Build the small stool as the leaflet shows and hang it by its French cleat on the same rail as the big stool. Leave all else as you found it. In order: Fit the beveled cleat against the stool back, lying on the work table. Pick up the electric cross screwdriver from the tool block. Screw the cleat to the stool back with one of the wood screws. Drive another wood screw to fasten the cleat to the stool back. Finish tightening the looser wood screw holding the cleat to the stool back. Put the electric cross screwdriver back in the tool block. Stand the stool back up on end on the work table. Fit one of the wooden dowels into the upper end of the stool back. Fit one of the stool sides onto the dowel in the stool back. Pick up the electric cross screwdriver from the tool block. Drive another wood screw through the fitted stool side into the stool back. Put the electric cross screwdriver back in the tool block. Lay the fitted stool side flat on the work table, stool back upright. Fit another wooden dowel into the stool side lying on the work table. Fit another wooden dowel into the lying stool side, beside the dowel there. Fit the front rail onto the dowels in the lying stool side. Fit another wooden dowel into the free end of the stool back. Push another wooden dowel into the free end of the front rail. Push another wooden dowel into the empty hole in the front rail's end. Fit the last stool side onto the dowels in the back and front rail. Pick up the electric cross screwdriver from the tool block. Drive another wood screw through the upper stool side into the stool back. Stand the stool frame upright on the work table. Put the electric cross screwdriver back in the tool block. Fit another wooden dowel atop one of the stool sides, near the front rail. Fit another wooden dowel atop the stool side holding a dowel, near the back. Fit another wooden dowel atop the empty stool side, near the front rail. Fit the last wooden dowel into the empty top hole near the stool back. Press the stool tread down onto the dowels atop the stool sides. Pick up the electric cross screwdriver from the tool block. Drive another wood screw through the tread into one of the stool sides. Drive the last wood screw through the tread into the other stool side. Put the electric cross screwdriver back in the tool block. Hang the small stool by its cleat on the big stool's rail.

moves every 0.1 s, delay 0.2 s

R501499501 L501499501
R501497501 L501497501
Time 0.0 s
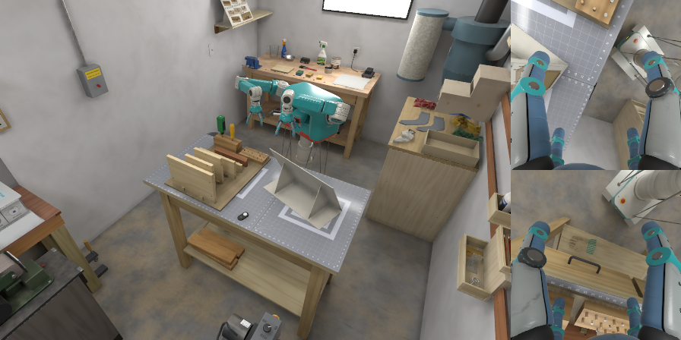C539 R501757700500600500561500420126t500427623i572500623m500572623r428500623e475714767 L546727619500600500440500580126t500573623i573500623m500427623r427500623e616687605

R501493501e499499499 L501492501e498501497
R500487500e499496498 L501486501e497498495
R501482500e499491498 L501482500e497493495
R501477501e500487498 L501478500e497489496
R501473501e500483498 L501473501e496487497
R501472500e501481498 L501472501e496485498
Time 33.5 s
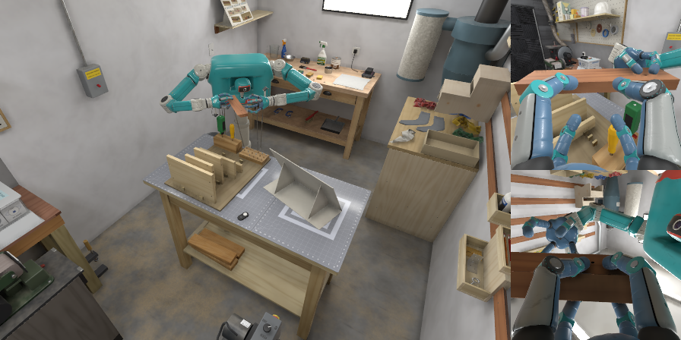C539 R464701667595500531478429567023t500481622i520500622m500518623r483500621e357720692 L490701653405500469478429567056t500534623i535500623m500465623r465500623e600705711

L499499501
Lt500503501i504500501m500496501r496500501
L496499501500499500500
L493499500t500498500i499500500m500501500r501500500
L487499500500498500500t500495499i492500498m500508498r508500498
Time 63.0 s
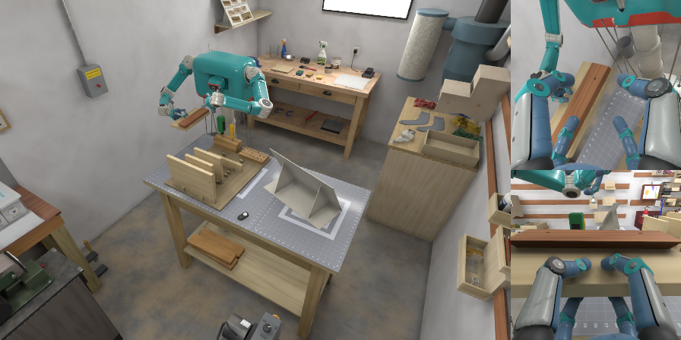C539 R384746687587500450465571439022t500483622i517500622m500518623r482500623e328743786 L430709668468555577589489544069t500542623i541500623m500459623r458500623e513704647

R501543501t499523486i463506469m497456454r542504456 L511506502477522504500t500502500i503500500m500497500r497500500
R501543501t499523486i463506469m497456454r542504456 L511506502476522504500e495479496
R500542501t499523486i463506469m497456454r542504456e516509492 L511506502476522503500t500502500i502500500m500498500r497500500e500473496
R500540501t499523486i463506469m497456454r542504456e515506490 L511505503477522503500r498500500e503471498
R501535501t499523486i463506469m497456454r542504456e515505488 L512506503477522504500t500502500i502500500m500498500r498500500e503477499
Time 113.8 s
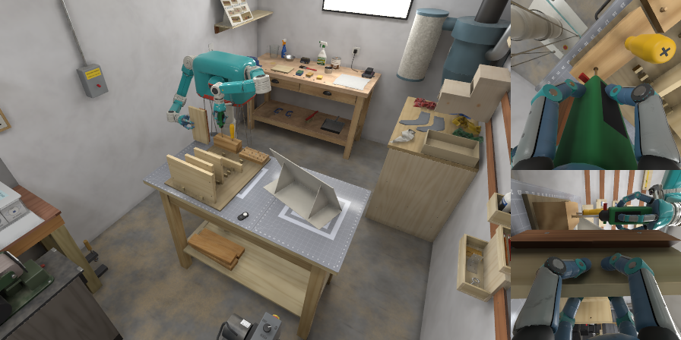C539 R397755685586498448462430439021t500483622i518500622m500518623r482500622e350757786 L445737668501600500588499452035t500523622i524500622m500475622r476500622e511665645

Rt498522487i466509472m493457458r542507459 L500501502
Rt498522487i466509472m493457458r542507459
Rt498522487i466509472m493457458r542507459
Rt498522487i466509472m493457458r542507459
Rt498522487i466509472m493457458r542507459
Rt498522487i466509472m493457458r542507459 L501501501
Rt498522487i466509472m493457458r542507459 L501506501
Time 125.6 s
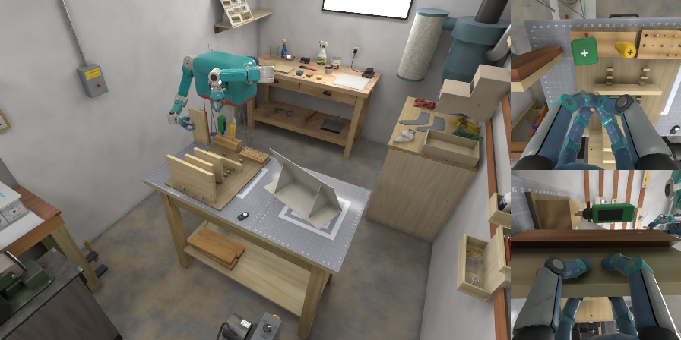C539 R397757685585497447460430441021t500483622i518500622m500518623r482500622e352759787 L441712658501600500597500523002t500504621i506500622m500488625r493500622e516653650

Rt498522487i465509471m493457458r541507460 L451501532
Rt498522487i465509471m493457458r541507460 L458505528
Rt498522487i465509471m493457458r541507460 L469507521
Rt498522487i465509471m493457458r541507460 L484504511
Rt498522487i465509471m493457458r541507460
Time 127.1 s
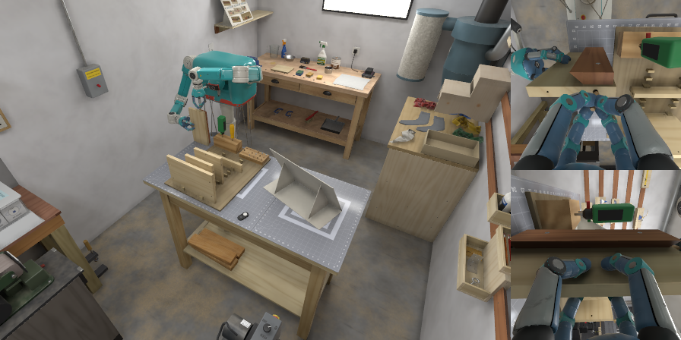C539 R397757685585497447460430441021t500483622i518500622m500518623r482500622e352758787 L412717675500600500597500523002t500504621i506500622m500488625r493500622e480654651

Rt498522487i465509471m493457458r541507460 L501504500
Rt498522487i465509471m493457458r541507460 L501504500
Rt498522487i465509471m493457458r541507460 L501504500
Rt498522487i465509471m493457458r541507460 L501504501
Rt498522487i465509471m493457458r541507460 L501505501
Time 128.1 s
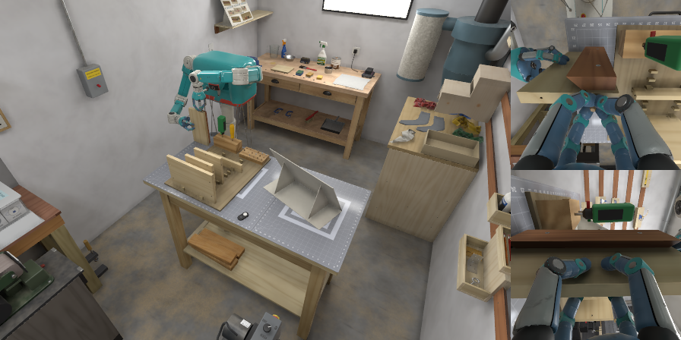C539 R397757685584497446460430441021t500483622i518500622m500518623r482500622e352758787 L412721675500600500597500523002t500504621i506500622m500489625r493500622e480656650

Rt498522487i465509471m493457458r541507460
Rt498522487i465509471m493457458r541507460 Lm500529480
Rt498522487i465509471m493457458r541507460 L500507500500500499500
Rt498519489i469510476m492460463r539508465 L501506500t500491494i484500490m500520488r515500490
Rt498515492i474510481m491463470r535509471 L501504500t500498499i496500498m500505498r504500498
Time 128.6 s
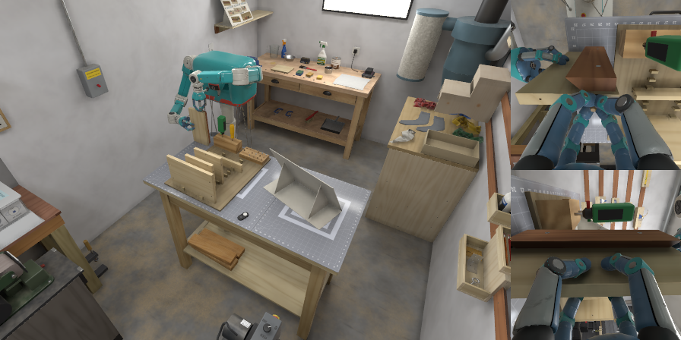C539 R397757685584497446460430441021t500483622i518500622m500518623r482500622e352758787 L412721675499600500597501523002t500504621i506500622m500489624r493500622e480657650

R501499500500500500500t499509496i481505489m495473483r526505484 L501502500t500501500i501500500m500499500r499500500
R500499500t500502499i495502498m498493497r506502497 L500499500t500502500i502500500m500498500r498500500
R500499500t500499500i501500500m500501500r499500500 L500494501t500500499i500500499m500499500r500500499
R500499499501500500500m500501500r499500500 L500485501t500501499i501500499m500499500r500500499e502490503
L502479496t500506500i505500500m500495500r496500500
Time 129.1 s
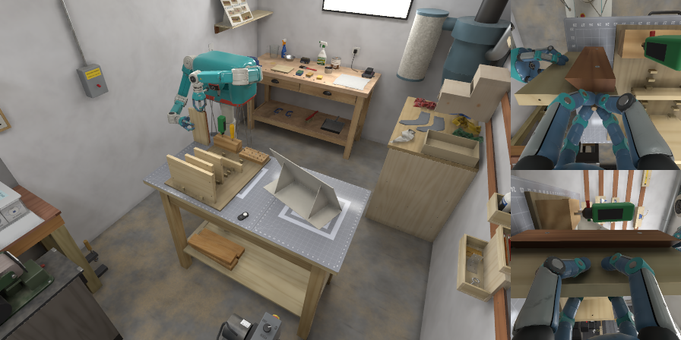C539 R397757685584497446460430441024t500482623i518500622m500519623r481500623e352758787 L412721675500600500597500523007t500507622i509500622m500487624r490500622e480657650

Rt500500499i501500500m500500499r500500499 L507482481499500501500t500512501i511500501m500492499r490500501
R500499500t500499500i501500500m500501500r499500500 L511491465498500502500t500508501i507500501m500496499r494500501
R500499499500500499500i501500500 L515500453497500502500t500510501i510500501m500493499r491500501
Rt500499500m500501500r499500500 L516506448497500501500t500506501i506500501m500496500
R500499500 L516507446497500501500t500508501i508500501m500494500r492500501
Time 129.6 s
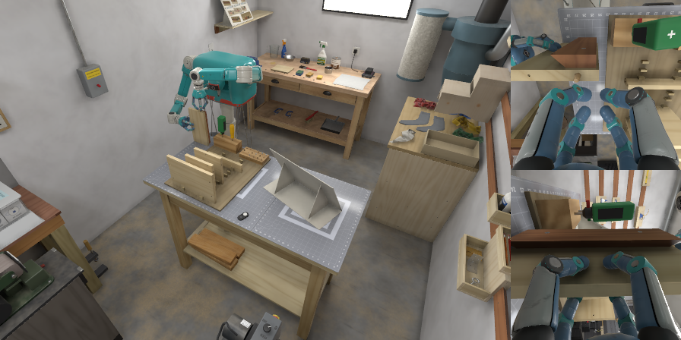C539 R396757685584497446460431440028t500480623i521500623m500521623r479500623e352758786 L415715664498600498597502523022t500517622i517500623m500481623r483500623e485654650

Rt500498499i503500499m500502499r498500499 L517507446497500502500m500495500r494500500e522508495
L518507446496500502500t500506500i506500500m500494500r494500500e520508496
Rt500496500i503500500m500504500r497500500 L518507446496500502500i505500500r495500500e517509497
L517507447497500502500t500505500i505500500m500495500r495500500e513510497
Rt500496501i504500501m500504501r496500501 L516507446497500502500t500504500i505500500m500495500r495500500e509511497
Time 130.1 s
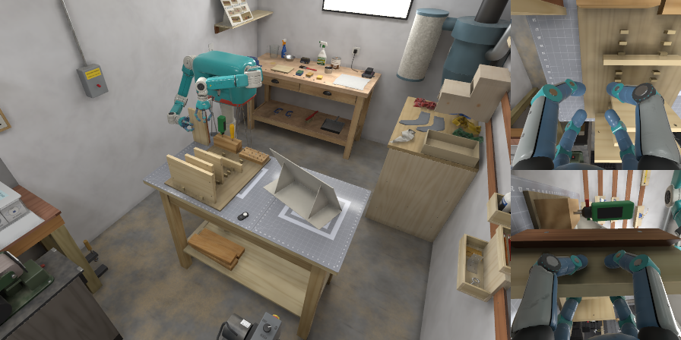C539 R396757685584497446459431440032t500477622i523500622m500523623r477500622e352758786 L425719634496600493597506523040t500527623i526500623m500473623r474500623e498659647

Rm500503500 L517507446496500502500t500505500i505500500m500495500r495500500e506511497
Rt500496501i505500501m500504500r496500501 L517507447496500502500t500504500i505500500m500495500r495500500e503510498
L517506447496500502500t500504500i505500500m500495500r495500500
Rt500496500i504500500m500504500r496500500 L516507447496500502500t500504500i505500500m500495500r495500500
Ri503500500 L516507447496500502500t500504500
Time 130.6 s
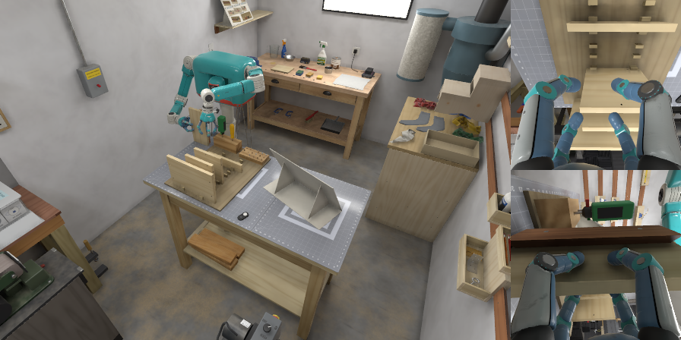C539 R396757685584497446459431440043t500472623i528500623m500528623r472500623e352758786 L434724604492599487597511522054t500534623i533500624m500467623r467500623e502664645

Rt500496500i504500500m500504500r495500500 L515509452497500502500t500502500
L509515467
Rt500496500i504500500m500505500r495500500 L503517482
L501510493
hold
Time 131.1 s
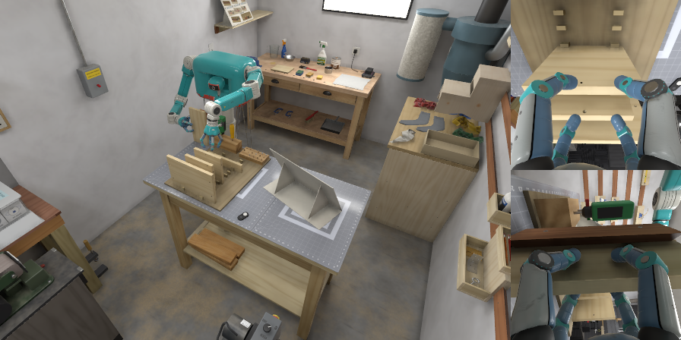C539 R396757684584497446459431440053t500467623i533500623m500533623r467500623e352758786 L440731581489598484597514521061t500537623i537500624m500463623r463500623e495673644

Rt500499500m500501500 L500499502499500500500
Rt500497500i503500500m500503500r497500500
Ri503500500
Rm500502500 L501498500
hold
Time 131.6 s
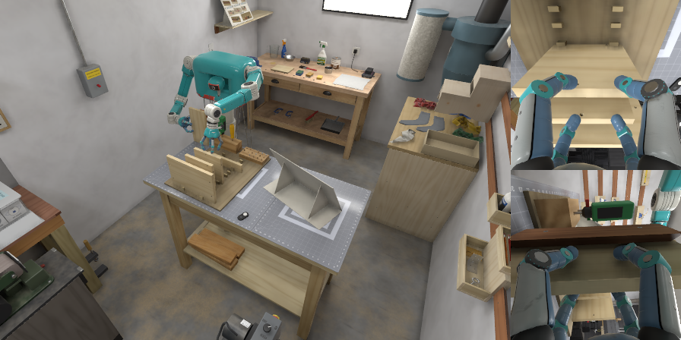C539 R396757685584497446459431440061t500463623i537500623m500537623r463500623e352758786 L440732580489598482597514521062t500537623i537500624m500463623r462500623e494675644

Rt500496500i504500500m500503500r496500500
hold
hold
Rt500499500
hold
hold
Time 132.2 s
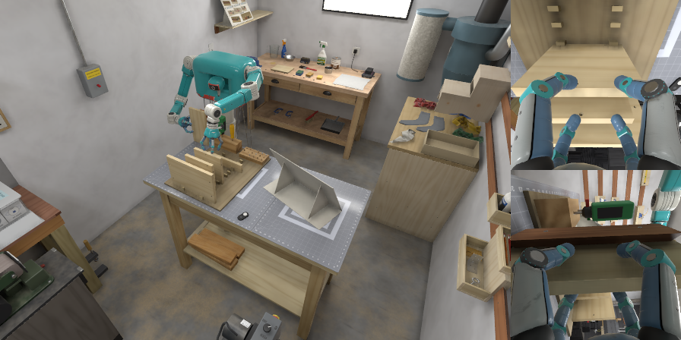C539 R396757684584497446459431440069t500458623i541500623m500541623r459500623e352758786 L440732580489598482597514521062t500537623i537500624m500463623r462500623e494675644

L499502500499500501500t500501500m500499500r499500500
L497506498
L496512497498499501500
L495516497
L498519498
L500520500499500500500
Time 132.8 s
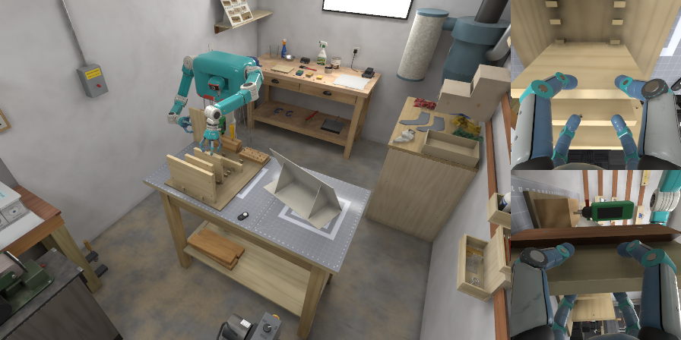C539 R396757684584497446459431440069t500458623i541500623m500541623r458500623e352758786 L439735579488597481596516522063t500538623i537500624m500462623r462500623e493677644

L500517501
L501511501
hold
hold
Lt500496500i495500500m500504500r504500500
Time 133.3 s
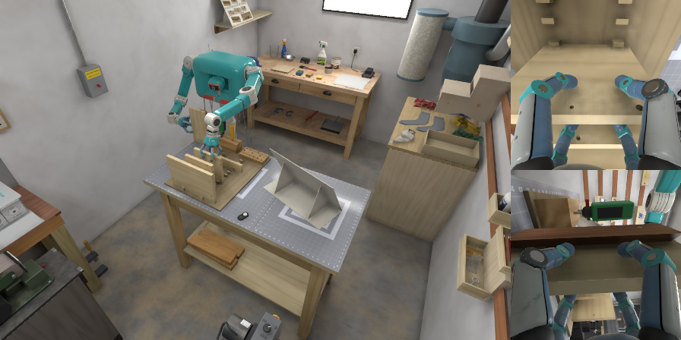C539 R396757684584497446459431440069t500458623i541500623m500541623r458500623e352758786 L438745578488597480596516521063t500538623i537500624m500462623r462500623e491683644

Lt500488500i487500500m500512500r512500500
L500499501t500488500i487500500m500512500r512500500
Lt500487500i487500500m500513500r513500500
Lt500487500i486500500m500513500r513500500
Lt500489500i493500500m500512500r512500500
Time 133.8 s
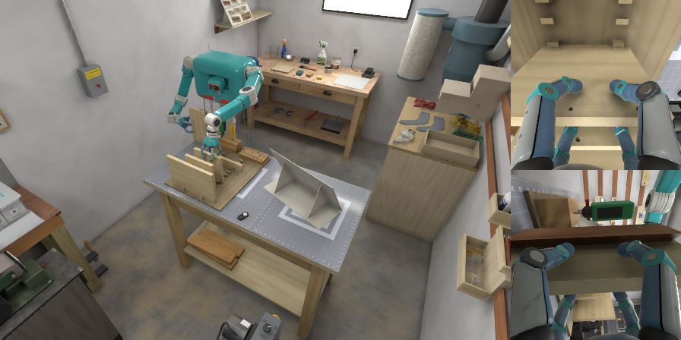C539 R396757684584497446459431440069t500458623i541500623m500541623r458500623e352758786 L438745578488597480596516521045t500529623i528500624m500470623r470500623e491683644

Lt500496500i495500499m500506500r501500500
Lt500487492i479500488m500520489r520500489
Lt500476483i464500473m500535474r535500474
Lt500472480i460500466m500539467r540500468
Lt500471478i456500460m500541462r542500463
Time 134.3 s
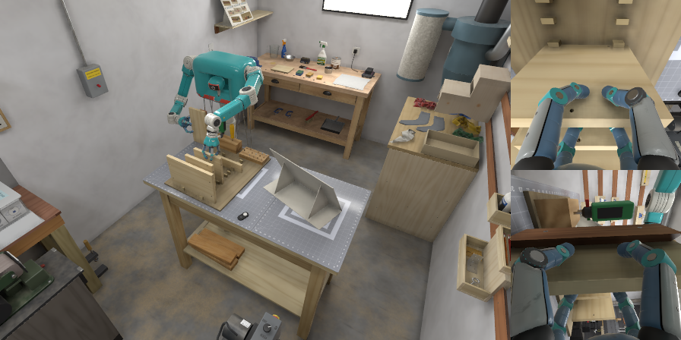C539 R396757685584497446459431440069t500458623i541500623m500541623r458500623e352758786 L438745578488597480596516521025t500518624i519500624m500480624r479500624e491683644

Lt500470477i456500458m500542461r542500462
hold
hold
R496499503 L500491499
R490499507 L500482499e504488500
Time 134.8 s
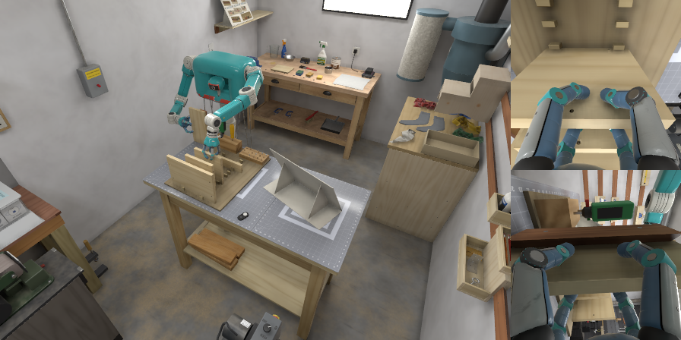C539 R396757685584497446459431440069t500458623i541500623m500541623r458500623e352758786 L438746579489598481596515522022t500516622i519500624m500481623r481500623e491683644

R484499511 L499468500e507480501
R480499515t500501500i499500500m500499500r501500500 L499457505e510474500
R475498516 L501453517e523471500
R473493512499499501500 L504455531500500501500e533470502
R476480494498499502500t500506499i492500499m500492499r508500499 L506456542
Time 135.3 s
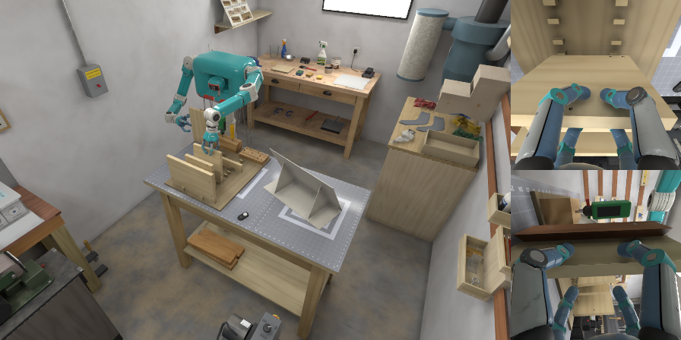C539 R390758688584497446459431440069t500458623i541500623m500541623r458500623e349758790 L438735579489597480596516521021t500516622i518500623m500482623r482500622e493676644

R479467474497500502500t500503500i498500500m500498500r503500500 L507458549
R482460464497500502500t500508499i489500498m500489498r511500498 L506459551501500500500
R486458462497500503500t500500501i501500500m500501500r499500500 L506459551r540500464
R494458466497500503500 L506459552e522474512
R504458471497500503500t500498500i503500501m500504501r497500501 L506459553501500500500
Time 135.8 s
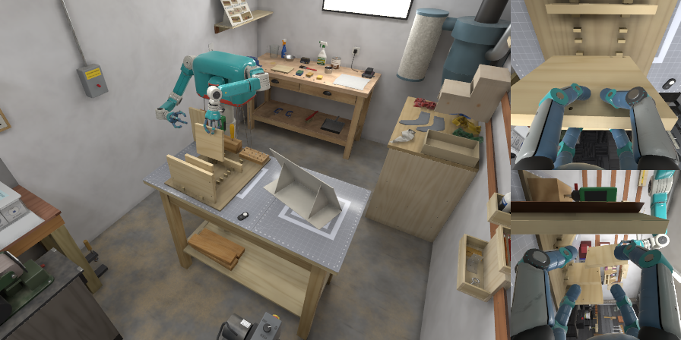C539 R377746681585497447462428442058t500464623i536500623m500535623r464500623e341752782 L441714600488597480596516522021t500516622i518500623m500482623r482500622e511661647

R516459477496500503500 L507459553
R526460481496500503500t500501499i499500500m500499500 L507460551
R536460485497500503500t500505499i493500499m500493499r506500499 L506463546501500499500
R542459488497500502500t500502500i498500500m500498500r502500500e500486476 L504467541
R544460489497500502500t500507499i490500498m500490498r511500498 L503476530501500500500
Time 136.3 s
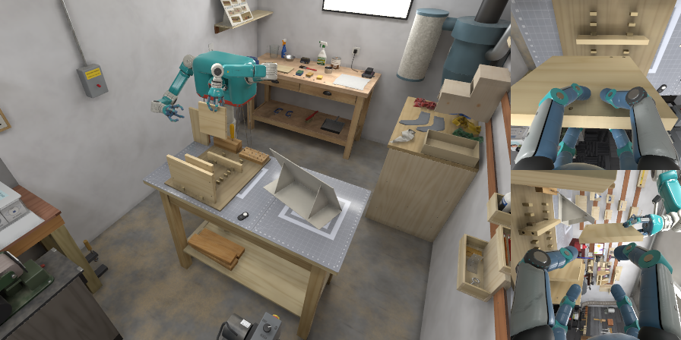C539 R381724666585499448466423446060t500463623i537500623m500537623r463500623e337744764 L444693628488597481596516522021t500516622i518500623m500482623r482500622e521649653

R544461489497500503500t500499501i502500501m500502501r499500501 L502485518
R541465490497500503500 L502492508
R535470492497500502500r495500501
R524478495498500501500i502500500m500502500 L500497502
R514485498
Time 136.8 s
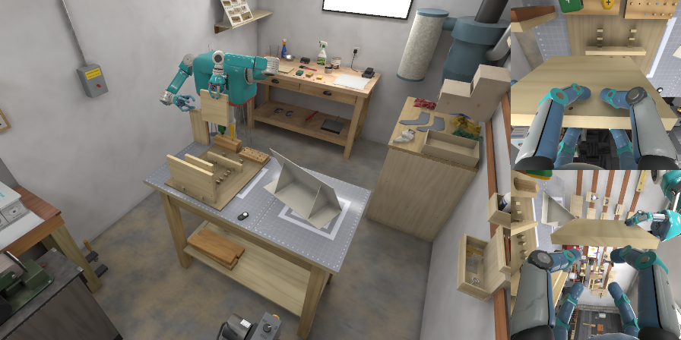C539 R404704659585500448470418451053t500467623i533500623m500533623r468500623e338735750 L446683641489598481596515522021t500516622i518500623m500482623r482500622e522644656

R506493500
R502497501
hold
hold
hold
hold
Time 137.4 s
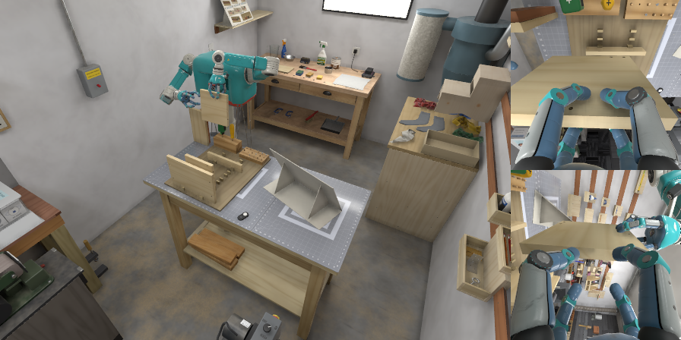C539 R411698658585500448471417452056t500466623i535500623m500535623r465500623e340731744 L446683641489598482596515522021t500516622i518500623m500482623r482500622e522644656

Li457500458m501541461r540500465
L500497502
Lm501541461
Lm501541461
L501498502m501541461
R502499501 Lm501541461
R505499500500500499500 Lm501541461
R510500499501499498500t500501500i499500500m500499500r502500500 Lm501541461
R515501497502499496500 Lm501541461
R519501495502499495500r501500500 Li457500457m501541461
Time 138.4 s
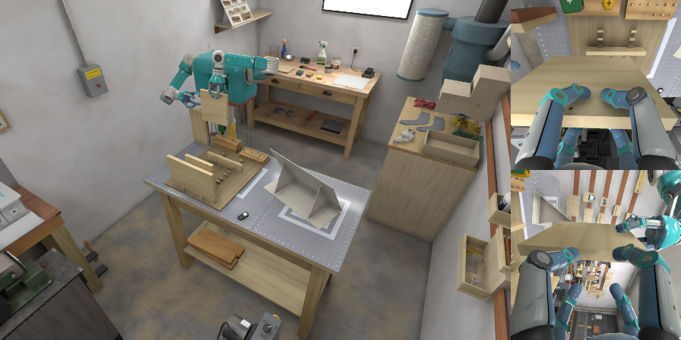C539 R413698657586499448470417452056t500466623i535500623m500535623r465500623e340732744 L445683641489598482596515522021t500516622i518500623m500482623r482500622e522644656

R522500492501499497500t500506498i492500498m500492498r508500498 Lm502541461
R523498489t500502500i497500500m500497500r502500500 Lm502541461r540500466
R523497488t500506499i491500498m500491498r509500498 Lm502541461
R523498488t500499501i501500501m500501501r498500501 Lm502541461
R522497488 Lm502541461
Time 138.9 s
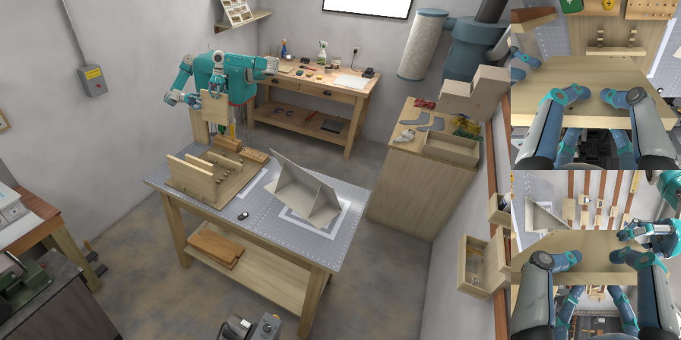C539 R423698653586496450467420450047t500470623i530500623m500530622r470500623e348732739 L445683641489598482596515522021t500516622i518500623m500482623r482500622e522644656

R522497488i504500501m500504501r496500501 Lt501471478m502541461
R517498491500500500500 Lm502541461
R512499495 Lm502541461
R506498498 Lm502541461
Lm502541461
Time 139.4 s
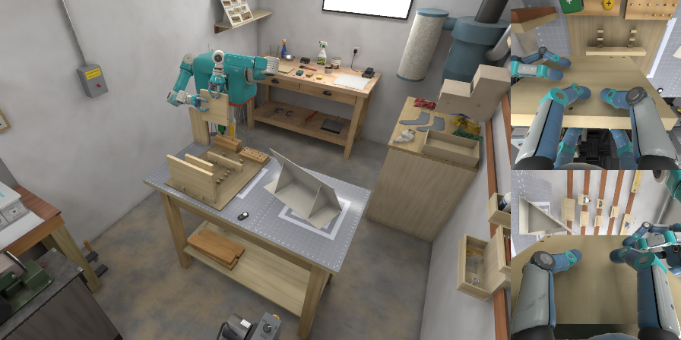C539 R434698646586496450467420450049t500469623i531500623m500531623r469500623e356729732 L446683641489598482596515522021t500516622i518500623m500482623r482500622e522644656

Lm502541461
Rt500505500i496500500m500496500r505500500 Lt501471478m502541461
Rt500512500i488500500m500488500r512500500 Lt501471478m502541461
Rt500513500i488500500m500488500r512500500 Lt501471478m502541461
Rt500512500i487500500m500488500r513500500 Lt501471478m502541461
Rt500500499i494500500m500494500r506500500 Lt501471478m502541460
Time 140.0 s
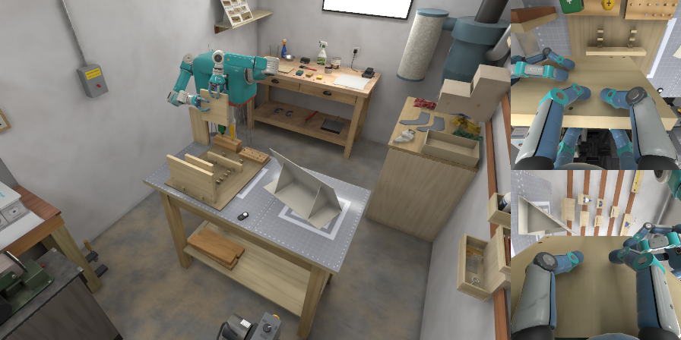C539 R435698646586496450467420450040t500474623i527500623m500527623r473500623e357729731 L445683641489598482596515522021t500516622i518500623m500482623r482500622e522644656

Rt500508497i491500496m500491496r510500496 Lt501471478m502541460
Rt500521488i473500483m500473483r527500482 Lt501471478i457500456m502541460
Rt500531478i461500467m500462468r539500467 Lt501471478m502541460
Rt500528481i465500472m500465473r536500472 Lt501471478m502541460
Rt500525484i467500476m500468477r533500476 Lt501471478m502541460
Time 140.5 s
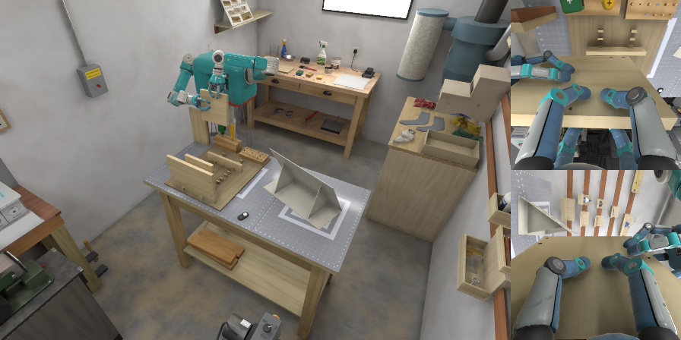C539 R435698646586496450467420450022t500483623i518500623m500518622r482500623e357729732 L445683641489598482596515522021t500516622i518500623m500482622r482500622e522644656

Rt500524485 Lt501471478m502541461r540500467
Lt501471478m502541461
Lt501471478m502541461
L501498501t501477485i463500470m502535473r533500477
Lt500491496i485500493m501514494r513500495
Lt500501500i501500500m500499500r499500500
Lt500502500i502500500m500498500r498500500
Lt500502500i503500500m500498500r497500500
Lt500503499i504500499m500497499r497500499
Lt500505500i507500499m500495500r495500500
Lt500506500i505500500m500495500r495500501
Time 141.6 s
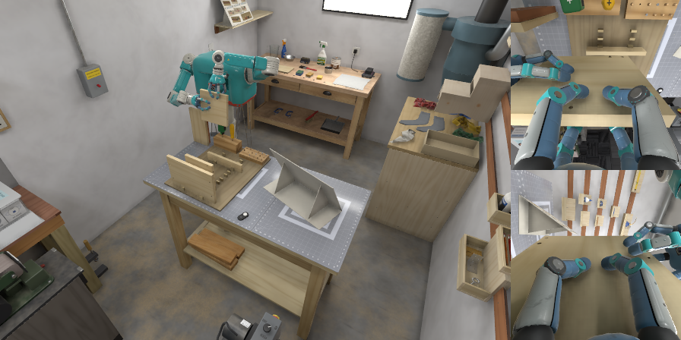C539 R435698646586497450467420450022t500483623i518500623m500518623r482500623e357729732 L445683641489598482596515522029t500520623i521500624m500478623r478500623e522644656

Li503500500m500497500r497500501
Lt500501500m500499500
L501498502t500501500i502500500m500499500r499500500
L501493503
L502485504t500502500i502500500m500498500r498500500
L501476507500502500500r498500500
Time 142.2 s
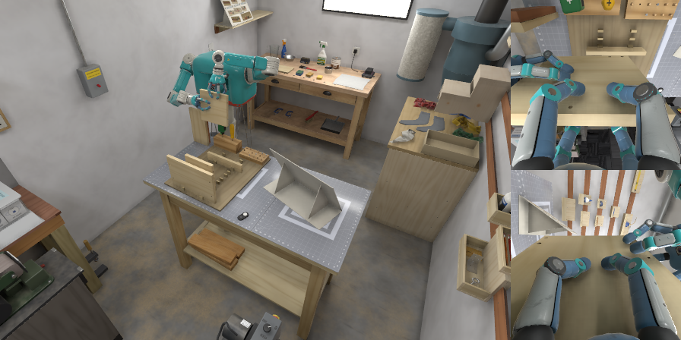C539 R435698646586497450467420449022t500483623i518500623m500518623r482500623e357729732 L446683641489598482596515522039t500526623i526500623m500474623r474500623e522644656

R500498502 L500470511500506500500t500502500i502500500m500498500r497500500e496488506
R495498504496500502500 L492476516500513499500r498500500e491489504
R487498506492500505500 L484486520501521498500t500502500i502500500m500498500r498500500e485493500
R476498509485501509500 L479495523501526497500m500498500
R467498513479501512500 L477499523500529498500t500502500i502500500m500498500r498500500
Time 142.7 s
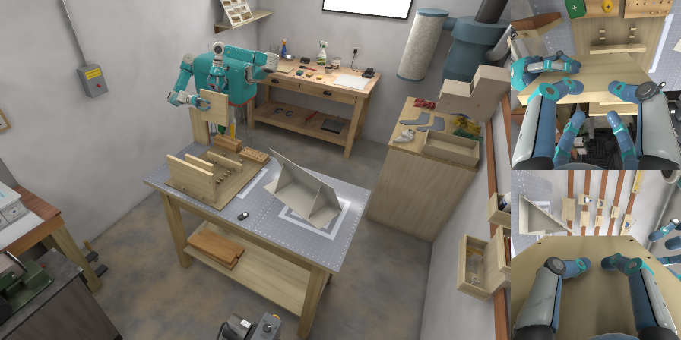C539 R434698646586497450469419451022t500483623i518500623m500518623r482500623e357729732 L445672645488598483598515512044t500529623i529500623m500471623r471500623e520639658

R462500515476500515500 L477503523500530498500m500498500
R460502516475500516500t500525484i466499474m500466475r535499473 L478507523500530498500t500502500i502500500m500498500r498500500
R460504516474501516500t500528481i462499469m500463470r538499468 L479511521501530498500i502500500
R460505516473501516500t500525484i466499474m500466474r535499473 L480515520501530498500t500503500i503500500m500497500r497500500
R460506515474501516500t500528481i462499469m500463470r538499468 L482519518500529498500m500498500r498500500e481508494
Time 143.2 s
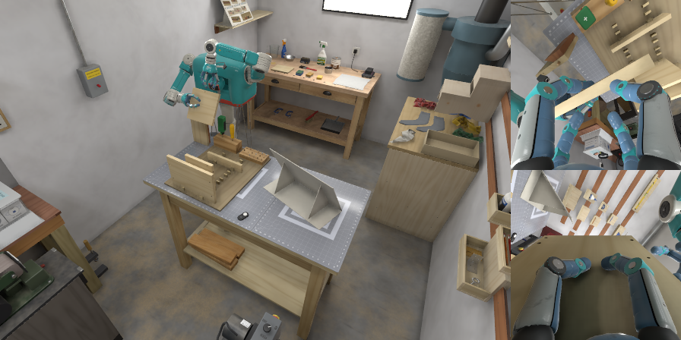C539 R416699652587498450490402485022t500483623i518500623m500518623r482500623e347732740 L432673657486599491591510461049t500531623i531500623m500469623r469500623e509640655

R461506516474501516500t500530478i460499464m500460465r541499463 L483522517500529498500i502500500m500498500r498500500e481509495
R461506516474501516500i460499465m500461466r540499464 L483522518500529498500
R460506516474501516500t500527482i463499470m500463471r537499469 L484522517500529498500
R461506515474500516500t500527481i462499469m500463469r538499468e488503518 L485519515501526498500
R466509513477500515500t500525484i466499473m500466474r535499472 L488516513501522498500
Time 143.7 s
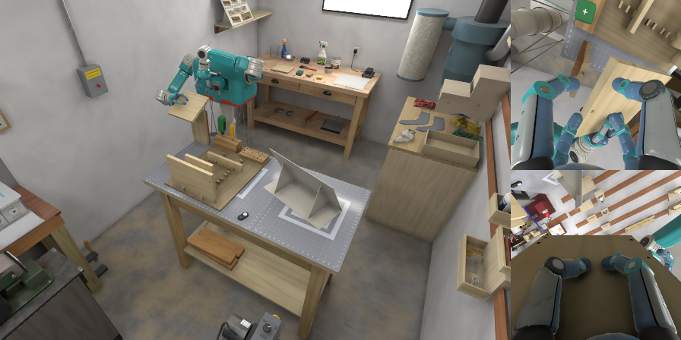C539 R394703660586499449519408533021t500483622i518500623m500518623r482500623e339737751 L422684667488599500557507418055t500534623i534500623m500466623r466500623e498645652

R478515509485501510500t500524485i466499475m500467475r534499474 L492511509500515499500
R491519505493500504500t500523486i467499476m500468477r533499475 L496506506500509500500
R499512502i467499476r533499475 L499502504
R501502501499500500500i467499476r533499475
R501499501t500525484i466499473m500466474r535499472
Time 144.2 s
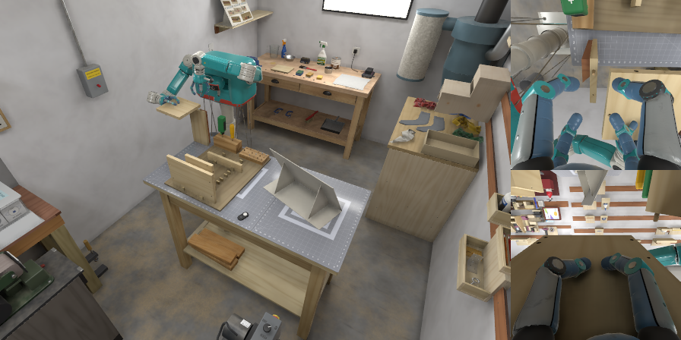C539 R379711665586501449537429560022t500483622i518500623m500518623r482500623e336740759 L416692672492600505525507403055t500534623i534500623m500466623r466500623e489651650

Rt500528481i462499469m500463469r538499468
Rt500531477i459499461m500459462r542499460
R504499504
R506501508
R507504511499500499500
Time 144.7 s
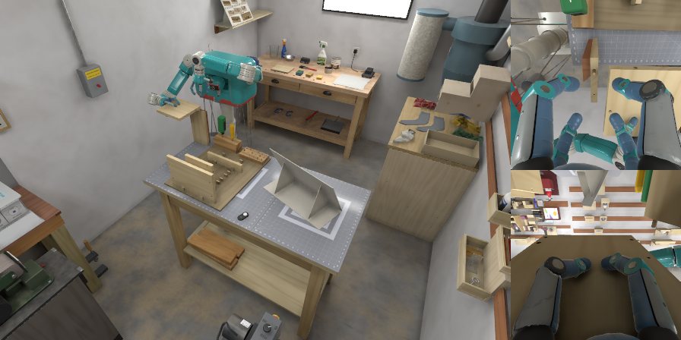C539 R379712665586500449537430561021t500483622i518500623m500518622r482500623e336741759 L416692673491599505524507403055t500534623i534500623m500466623r466500623e489651650

R508505513 L500499502
R510505514499499499500 L498505501499501499500
R509505513 L495514500498501497500
R506504508 L489527498497501495500
R503504504499500500500 L485536498496500494500e476512501
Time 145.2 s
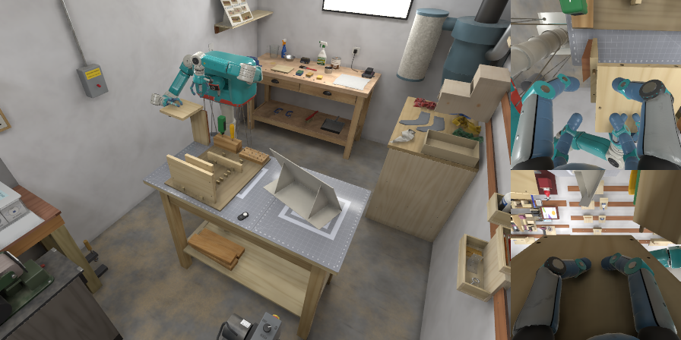C539 R382715670586499449536430561021t500483622i518500623m500518622r482500623e338745764 L415693673492600505524507403055t500534623i534500623m500466623r466500623e488651650

R501503502 L489535499497500496500e482510501
R501502501 L496527500498500498500e491511499
R501500501 L500514501
hold
hold
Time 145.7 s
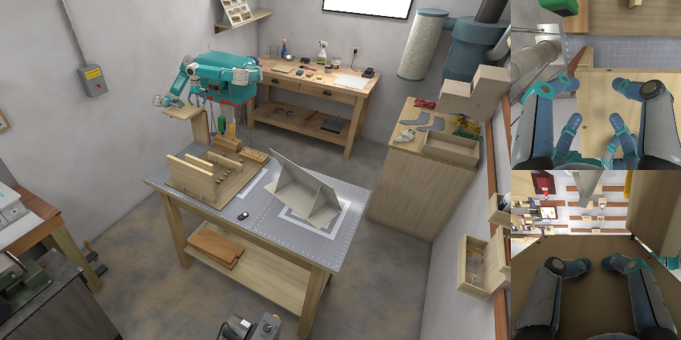C539 R384718672586499449535430562021t500483622i518500623m500518622r482500623e339747767 L410710671500600500524500403055t500534623i534500623m500466623r466500623e480657650

hold
L501500501
L501502501
R501499501 L501504501
L501505501
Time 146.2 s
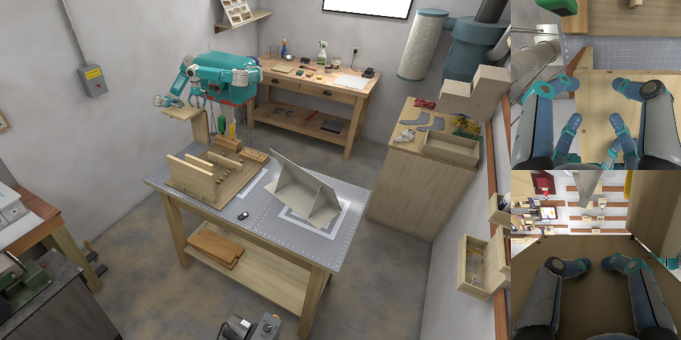C539 R384718672586499449535430562021t500483622i518500623m500518622r482500623e339747767 L410711671500600500523500403055t500534623i534500623m500466623r466500623e479658650

R501500502 L501505501
R501500502 L500504501
R501501501t500529480i460499465m500461465r540499463 L500504502
R501501501t500524486i465499474m500466474r535499472 L501505501r499500500
R501501501t500522487i467499476m500467476r533499474 L501507501
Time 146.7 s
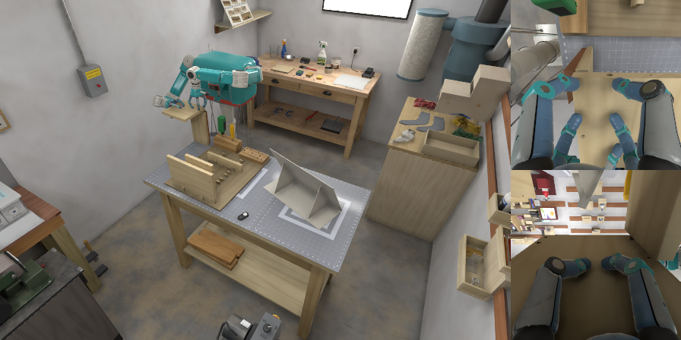C539 R384719673586499449536430562021t500483622i518500623m500518622r482500623e340747767 L410714671500600500523500403055t500534623i535500623m500466623r466500623e479659649

R501501500t500526483i464499471m500464471r537499469 L501508500m500499500
R501501500t500525484i465499472m500465472r536499470 L501509500
R501501501t500524485i465499474m500466474r535499472 L501510500
R501501500t500527482i462499469m500463469r538499467 L501512500m500499501r498500501
R501502500t500530479i460499464m500460464r541499462 L501513500
